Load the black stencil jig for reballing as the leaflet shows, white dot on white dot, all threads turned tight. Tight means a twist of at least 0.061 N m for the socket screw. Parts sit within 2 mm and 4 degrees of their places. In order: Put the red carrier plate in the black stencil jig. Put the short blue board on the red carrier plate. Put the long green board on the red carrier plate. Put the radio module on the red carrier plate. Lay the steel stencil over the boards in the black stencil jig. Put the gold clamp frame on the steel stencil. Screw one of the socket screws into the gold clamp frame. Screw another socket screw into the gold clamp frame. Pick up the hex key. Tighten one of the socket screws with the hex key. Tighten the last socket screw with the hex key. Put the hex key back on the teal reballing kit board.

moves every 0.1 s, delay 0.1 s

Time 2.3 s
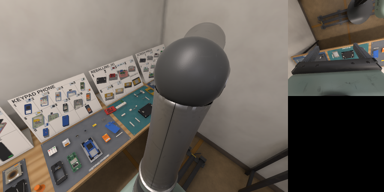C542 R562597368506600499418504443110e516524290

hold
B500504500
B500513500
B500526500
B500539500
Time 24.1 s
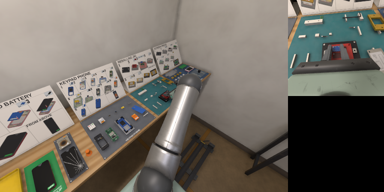C542 R545669448444557559572500569025e547576353

hold
R500500500500500500510
R500500500500500500505
hold
hold
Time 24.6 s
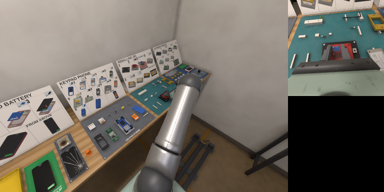C542 R545669448444557559572500569030e547576353

R500493500
R500481500
R500472500
R500471500
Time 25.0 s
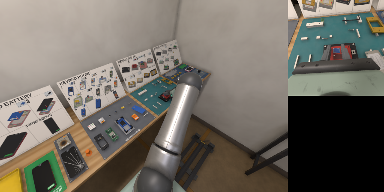C542 R545662448444557560572499569030e546571351

R499478500
R499490500
hold
hold
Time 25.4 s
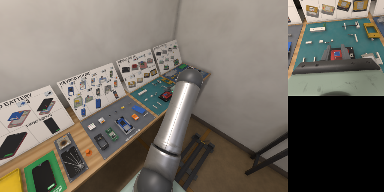C542 R545656448444558559572500569030e544568349

B500497500
B500490500
B500479500
B500468500
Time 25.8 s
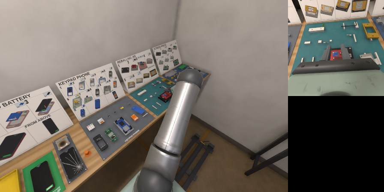C542 R545656448444557559572499569030e545568349

B500458500
B500449500
B500443499
B500439499
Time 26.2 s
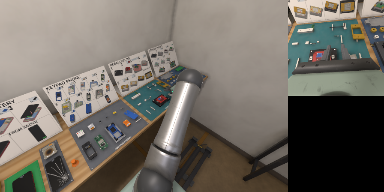C542 R545656448444557559572500569030e544568349

B500436500
B500435500
B500437500
B500440500
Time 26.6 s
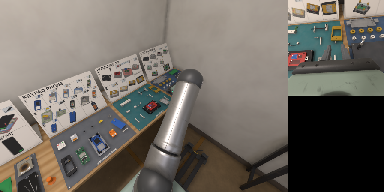C542 R545656448444557559572500569030e544568349

B500445500
B500452499
B500460499
B500470500
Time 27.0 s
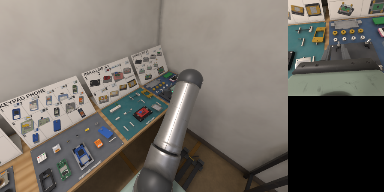C542 R545656448444557559572500569030e544568349

B500481500
B500491500
hold
hold
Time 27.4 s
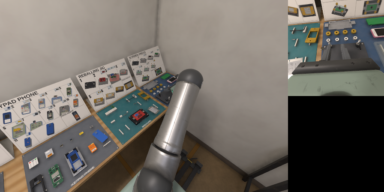C542 R545656448444557559572500569030e544568349

hold
hold
R487497496500500500497
R472493492
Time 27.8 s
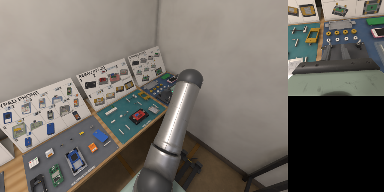C542 R543656447444557559572500569030e543567348

R457491489
R449493486
R443495484
R442496483
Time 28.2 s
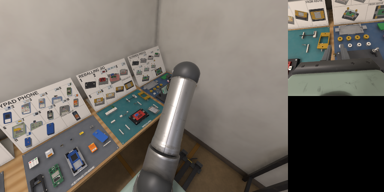C542 R521653442444557560572499569027e535556344

R441498483
R440499483
R440499484
R439500484
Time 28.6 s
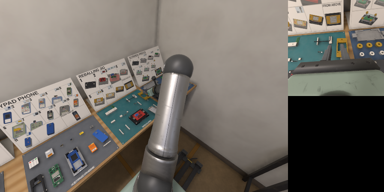C542 R494652434444557560572499569027e525549340

R439501483500499500500
R440501483
R442503483
R443507484
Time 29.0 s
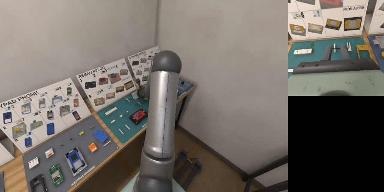C542 R468653426443557559572499570027e514546339

R447512486
R451518486
R457524488
R462528490
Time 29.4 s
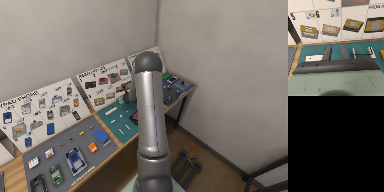C542 R445661420443557559572500570027e498550342

R469527492
R477521493
R487512496
hold
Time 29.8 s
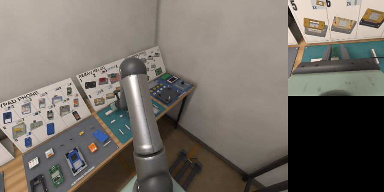C542 R435670417443557559572499570027e488556346

hold
hold
R500505499
R500511499
R500512500
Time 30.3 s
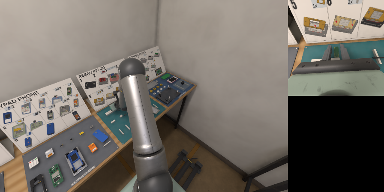C542 R435671417443557559572499570027e487557347

R500509500
R500506500
R500504500
hold
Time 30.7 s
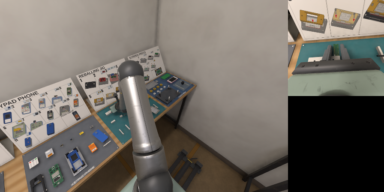C542 R435675417443557559572500570027e487560349

hold
R500500500500500500487
hold
hold
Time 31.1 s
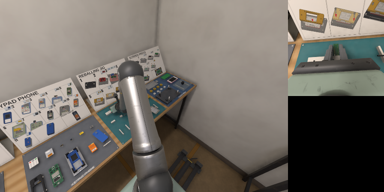C542 R435675417443557559572500570017e487560349

hold
hold
R500500500500500500496
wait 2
R500497500
R500493500
R500490500
R500489500
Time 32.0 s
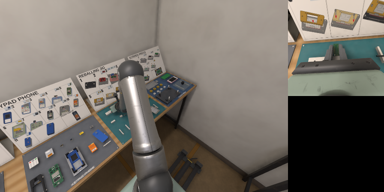C542 R435673417443557559572499570017e487558347

R500491500
R501493500500498500500
R504492498499491500500
R507489496499483501500e542498507
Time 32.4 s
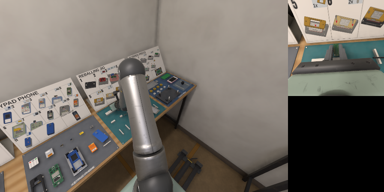C542 R435669417441557557570500572017e492555346

R509488495499479500500e552502509
R510488496500478499500e544503506
R511489496500477499500e521502502
R512492495499473498500e494502501
